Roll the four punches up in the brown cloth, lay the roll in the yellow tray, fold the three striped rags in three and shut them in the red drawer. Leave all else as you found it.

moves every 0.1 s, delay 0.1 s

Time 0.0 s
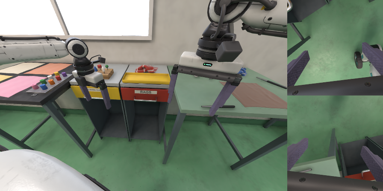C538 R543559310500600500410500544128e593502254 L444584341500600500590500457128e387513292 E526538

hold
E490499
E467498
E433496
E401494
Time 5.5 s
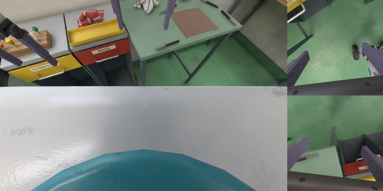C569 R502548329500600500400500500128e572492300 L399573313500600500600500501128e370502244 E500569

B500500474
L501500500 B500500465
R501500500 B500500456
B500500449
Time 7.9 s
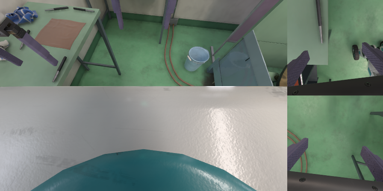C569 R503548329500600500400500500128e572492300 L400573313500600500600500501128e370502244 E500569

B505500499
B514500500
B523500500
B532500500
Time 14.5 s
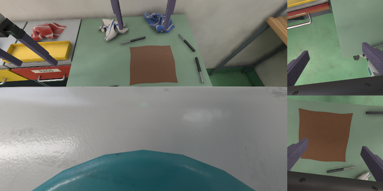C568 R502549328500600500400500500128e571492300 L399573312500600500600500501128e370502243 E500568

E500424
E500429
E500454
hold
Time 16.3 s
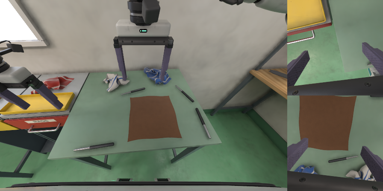C548 R502555322500600500400500500128e571498293 L399579306500600500600500501128e370508237 E500548

hold
hold
hold
hold
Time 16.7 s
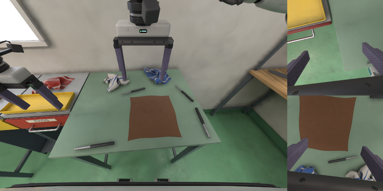C548 R502555322500600500400500500128e571498293 L399579306500600500600500501128e370508237 E500548

R506501500500508500496 L504500498500504500496
R512501501500516500492 L508501497500508500491
R514501500500518500500 L510500496499509499500
R514501500500518500496 L511500496499509499487
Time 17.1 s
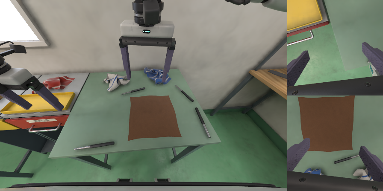C548 R506555322500600500402500518120e575498293 L402580305501600499600499491127e370508237 E500548

R515502500500519500500 L511501496500509499500
R517502500500519500496 L511501495500509500495
R517502500500518500500 L512500495499509500500
R518502500500518500496 L512500495499510499496
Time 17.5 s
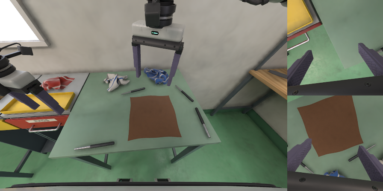C548 R514556322500600500411500546112e582497291 L407580303501600499597499477110e371507238 E500548

R518502500500518500500 L513501494499510499500
R518502500499518500496e515496493 L513501494500509499496
R519503500499518500500 L514501495500509499500
R520503500500519500496 L514501495499509499495
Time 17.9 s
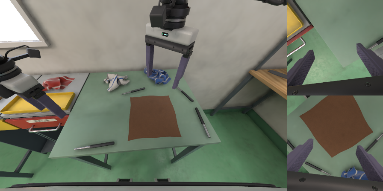C548 R522557322500600500427500569104e589496288 L413580300502600498593497463102e371506239 E500548

R521504500500519500500 L514501494499509499500
R521504500500518500496 L514501493500509499496
R520504500500518500500 L515502493500509499500
R521504499500518499496 L515502494499509500495
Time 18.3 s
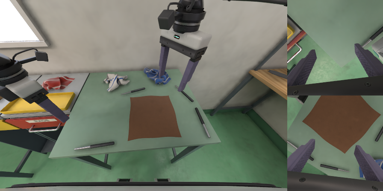C548 R531559322499600500450500587096e597497285 L420581297503600497587496451093e372504240 E500548

R521505499500518499500 L515501494499509500500
R521505499500518500496 L515501494499509499496
R522505499500518500500e515500489 L515502493499509499500
R522506499500518500496e515500489 L515502493500509499496
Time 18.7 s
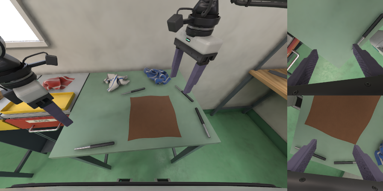C548 R541561321500600500476500597088e604497280 L426582294502600495579495439084e375501243 E500548

R521506498500519500500e515502490 L515502493500509499500
R521507498500519500496e514503490 L515503493500509499495
R521508498499518500500e514504490 L514503493499509499500
R521508498499518500496e514504490 L514503493499509499496
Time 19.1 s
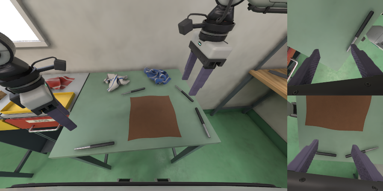C548 R550564321500600500505500600080e610499276 L433583291503600494569494428075e377498246 E500548

R521508498500518500500 L515503493500509499500
R521509497500518499496 L515503493500509499495
R520509497500518499500 L513503493499509499500
R519510497500518500496 L513504493499509499496
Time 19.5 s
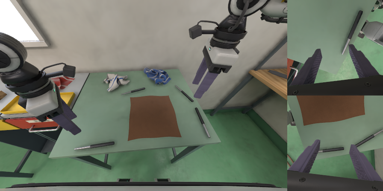C548 R559568320500600500533500594072e617501271 L439584288503600493559493419066e379496250 E500548

R518511496500518500500 L513505493499509499500
R517512495500518500496 L513504493500509499496
R516512495500518500500 L512505493500510499500
R516512495500519500496 L511505493499510499495
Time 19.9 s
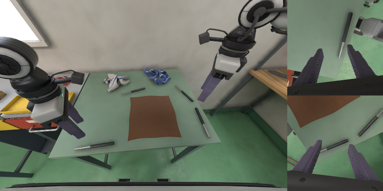C548 R567573318500600500558500582064e622505266 L445586285503600492546492412058e382494254 E500548

R515513495500519500500e508504490 L511505494499509499500
R514514495500518500496 L510506493500509499496
R512514494500518500500 L509507493500509499500
R510515494500518500496 L508507494499509500495
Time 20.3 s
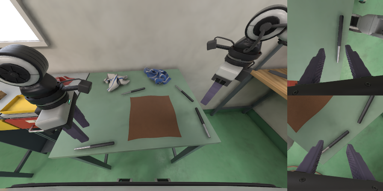C548 R573579315499600500579500561056e626507262 L449589282502600491533491406049e385493258 E500548

R509515494500518499500 L507508495499509500500
R508515493500518499496 L506509495500509499496
R506514494500518500500 L503508494500509499500
R505514494500518500496 L502507495500508499500
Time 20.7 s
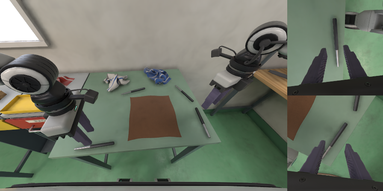C548 R577586313500600500593500537048e629511259 L452592280502600490520490402040e388493262 E500548

R504514494500518500500 L501505498500505499500
R503514493500518500496
R502513494500519500500
R501511495500517500500e504511498
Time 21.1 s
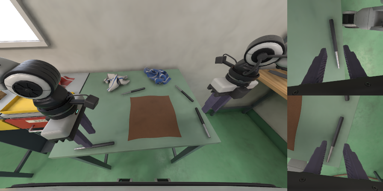C548 R578592310500600500600500509040e631513257 L452594279502599490515490402040e387494262 E500548

R501506497500510500500e504511498
hold
R500500500
R500500501500500500500
R500502501500500500497 L500502500500500500497
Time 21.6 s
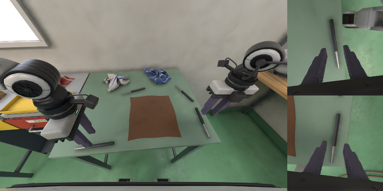C548 R578594309500600500600500500040e632516257 L452594279502599490515490402040e387494262 E500548

R500510500 L500509499
R500518500500499500493 L500518498
R500522500 L500522497501500500500e503508511
R500523500500500500497 L499522498502500500493e503509511
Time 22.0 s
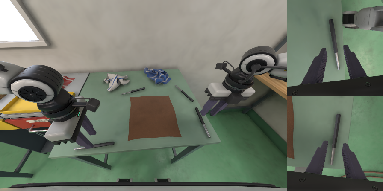C548 R578599309500600500600500501033e631518258 L452599279502599490515490402037e388496265 E500548

R500523500500500500500 L499521498e504508511
R500521500 L499520498501500500500
R500516500e501512502 L500516499
R500510500 L500510499
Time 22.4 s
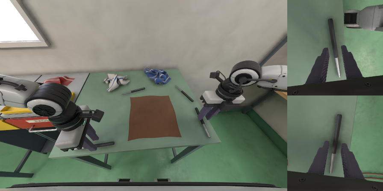C548 R578609309500600500600500501030e631522260 L451608278501600492515492402030e390499270 E500548

R500508500 L500507499
R500507500 L500507499
R500505500 L500505500
hold
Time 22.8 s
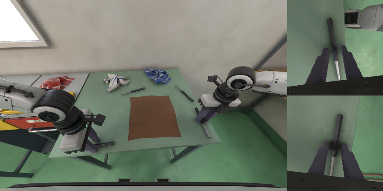C548 R578612309500600500600500501030e631523261 L452612277502600492515492401030e391500272 E500548

hold
R500499500500500500470 L500500500500500500470
hold
hold
hold
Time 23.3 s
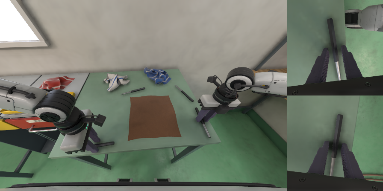C548 R578612309500600500600500501029e631523261 L452612278502600492515492401014e391500272 E500548

hold
hold
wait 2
R499492501 L500496500
R498483501500499500500 L500492501
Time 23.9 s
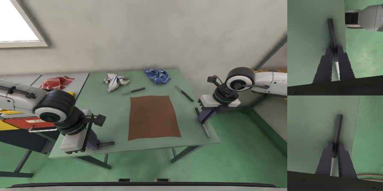C548 R578612309500600500600500501014e631523260 L451612277502600492515492402013e391500271 E500548

R495479502500495500500 L500490501
R491478504500490500500 L499490502
R487479506500486500500 L499490503
R483482506500483500500 L499489504
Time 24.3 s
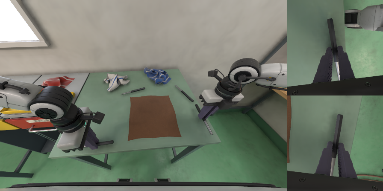C548 R575603310500600500599500512014e630520262 L451608278502600492515492401013e390498269 E500548

R479484507500482500500 L499489504
R476486508500482500500 L498489505
R473489508500482501500e484490519 L498489507
R472491508500482501500e482488519 L498490508
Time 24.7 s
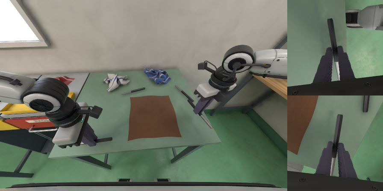C548 R566596314500600500592500538014e623515270 L451603280502600492515492401013e388497266 E500548

R471492508501482500500e480491520 L497491509
R471494508500482500500 L497491509501501500500
R470496508500482500500 L496491510
R469497507500482501500 L496492511501501501500
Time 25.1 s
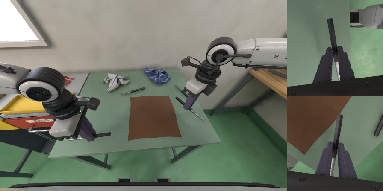C548 R553593317500600500578500562014e614512279 L449598284502600493514493401013e387496263 E500548

R468498507500482501500 L496494511501501501500
R469500507500482500500 L497495512502502500500
R469501506501482500500 L496495513
R469502506501482501500 L496496513501501500500
